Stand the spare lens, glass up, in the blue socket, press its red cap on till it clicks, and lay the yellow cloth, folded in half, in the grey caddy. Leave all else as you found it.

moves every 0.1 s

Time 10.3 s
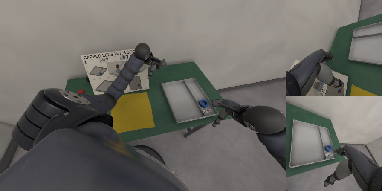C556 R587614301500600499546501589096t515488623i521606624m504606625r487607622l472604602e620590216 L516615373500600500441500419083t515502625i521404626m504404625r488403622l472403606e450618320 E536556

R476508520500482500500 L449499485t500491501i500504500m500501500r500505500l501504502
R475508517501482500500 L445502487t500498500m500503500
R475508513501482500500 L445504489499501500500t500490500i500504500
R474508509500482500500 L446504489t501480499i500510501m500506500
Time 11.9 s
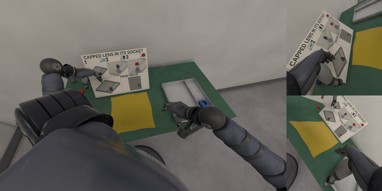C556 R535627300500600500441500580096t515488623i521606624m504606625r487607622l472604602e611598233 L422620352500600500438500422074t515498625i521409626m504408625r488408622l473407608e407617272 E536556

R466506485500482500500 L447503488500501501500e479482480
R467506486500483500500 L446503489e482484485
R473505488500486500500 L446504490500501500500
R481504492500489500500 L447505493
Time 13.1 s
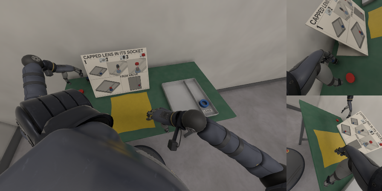C556 R519629293500600500419500559096t515488623i521606624m504606625r487607622l472604602e605600240 L383630376500600499434500425074t515498625i521409626m504408625r488408622l473407608e394600291 E536556

L519514549
L517516543501501500500
L511518527
L506518512
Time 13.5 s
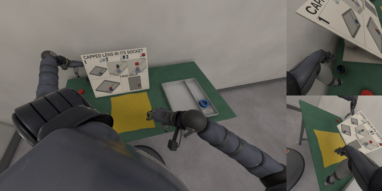C556 R519629293500600500419500559096t515488623i521606624m504606625r487607622l472604602e605600240 L389638393501600499434500425074t515498625i521409626m504408625r488408622l473407608e397597304 E536556

R500500499500499500500 L503512503
hold
hold
hold
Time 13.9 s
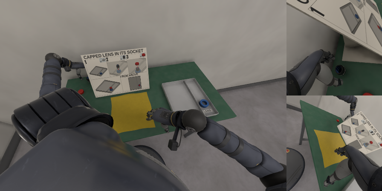C556 R519629293500600500419500559096t515488623i521606624m504606625r487607622l472604602e605600240 L390641394500600500434500425074t515498625i521409626m504408625r488408622l473407608e398598305 E536556

hold
hold
L501499500
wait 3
L501507499t500493500i500506500m500508500r500508500l500513502
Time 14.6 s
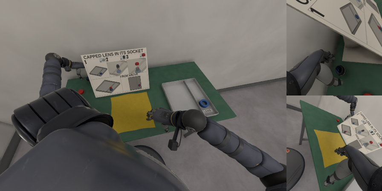C556 R519629293500600500419500559096t515488623i521606624m504606625r487607622l472604602e605600240 L390640394500600500434500425074t515498625i521409626m504408625r488408622l473407608e398598305 E536556

L501514498t500490500i500510500m500512500r500512500l500516502
L501517497t500490500m500512500r500512500l500514501
L500517498t500491500i500510500m500512500r500512500l500510500
L500514499t500491500i500511500m500512500r500512500l500509500
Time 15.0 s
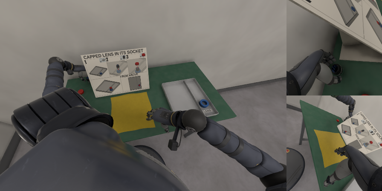C556 R519629293500600500419500559096t515488623i521606624m504606625r487607622l472604602e605600240 L390647393500600500434500425051t515487625i521420626m504422625r488422622l473424610e400600305 E536556

L500511500t500491500i500512500m500511500r500511500l500503500
L500506500t500490500i500507500m500505500r500505500l500503500
Lt500500499i500502499m500501499r500505500l500503500
Lt500488497i500507498m500503498l500504500
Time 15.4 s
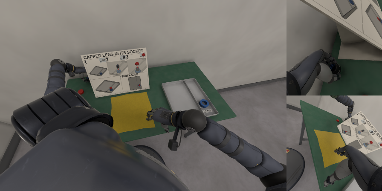C556 R519629293500600500419500559096t515488623i521606624m504606625r487607622l472604602e605600240 L390650394500600500434500425034t516480625i521430626m504430626r488432622l473429610e400600305 E536556

L500501500t502475492i499514496m500508497
Lt503465488i499519495m500510497
Lt502474493i499514496m500508498
Lt501479495i500513497
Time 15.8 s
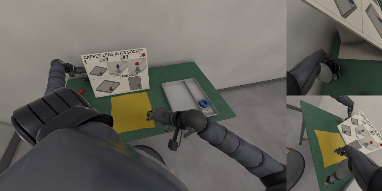C556 R519629293500600500419500559096t515488623i521606624m504606625r487607622l472604602e605600240 L390650394500600500434500425031t516476624i521430625m503430625r488435622l473433610e401600305 E536556

hold
Lt501481495
Lt501482495i499512497m501507498
Lt501483495i499511497
Lt501483496i499510497
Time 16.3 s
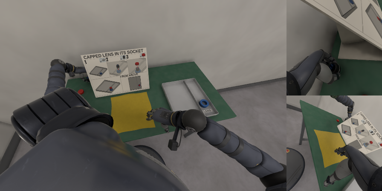C556 R519629293500600500419500559096t515488623i521606624m504606625r487607622l472604602e605600240 L390650394500600500434500425032t515478624i521431625m504430625r488435622l473433610e401600305 E536556

Lt501482495i499511497
Lt501480495
L500498500t502477494i499514497m500510498r500503500l500503500
L500488500
L500475499
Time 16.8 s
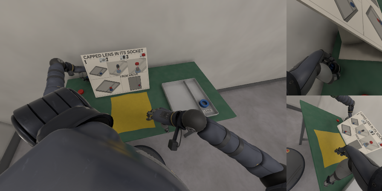C556 R519629293500600500419500559096t515488623i521606624m504606625r487607622l472604602e606600240 L390647393500600500434500425031t516477624i521431626m503431626r488437622l472435610e400600305 E536556

L497463491
L493459481500501500500
L488466468500503500500
L484477458500503500500t501476493i500515495m501510496
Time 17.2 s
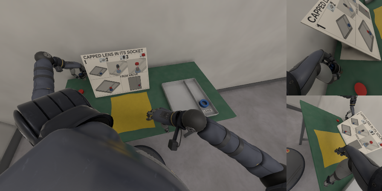C556 R519629293500600500419500559096t515488623i521606624m504606625r487607622l472604602e605600240 L386632383500600500432500427031t516477624i521431626m503431626r488438622l472436610e395598298 E536556

L482483453500503500500i500515496
L483484451499503500500t501477494i500514496
L490484450499503500500m501509497
L500485451500504500500
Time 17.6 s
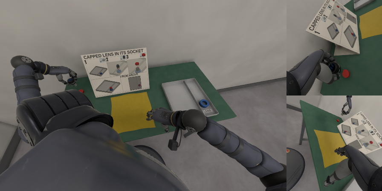C556 R519629293500600500419500559096t515488623i521606624m504606625r487607622l472604602e606600240 L381625362500600501429500430031t515478624i522432625m504431626r488438622l472436610e393601282 E536556

L519488460499504500500
L537491471499505499500t501479495i499512497
L549496485499504499500
L554500495499503499500
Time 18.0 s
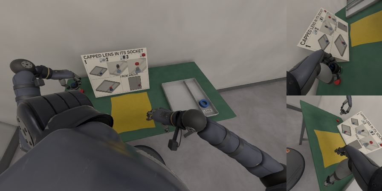C556 R519629293500600500419500559096t515488623i521606624m504606625r487607622l472604602e605600240 L397622351499600500425500434031t515478624i522432625m504431626r488438622l472436610e396607271 E536556

L555501501500503499500t501479495m501508497
L555501503500503499500
L555501503500503499500
L554501503500503500500
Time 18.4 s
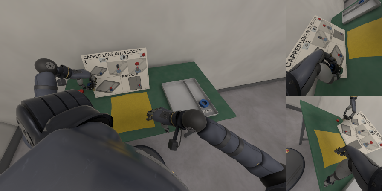C556 R519629293501600500419500559096t515488623i521606624m504606625r487607622l472604602e605600240 L421622352500600500422500438032t515478624i522432626m504431626r488438622l472436610e401612271 E536556

L554501503500503500500
L554501503500503499500
L554501502500503499500
L554501502500503499500
